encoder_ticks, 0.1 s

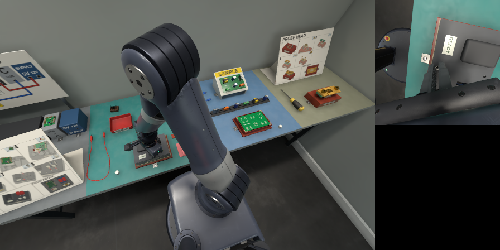R joints -35 36 115 16 29 82, 312 217 59, -7 12 -99, 88 48 0, 8. Torso joints 540. Base. Head -17 57. Camera 7 133 732, 52 -16 -84, -30 -95 0
1645,2455,3354,2234,2383,2985,8,540,0,0,2048,1851,2696

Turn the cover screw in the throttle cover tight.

1639,2450,3371,2238,2349,3144,0,540,0,0,2048,1851,2696
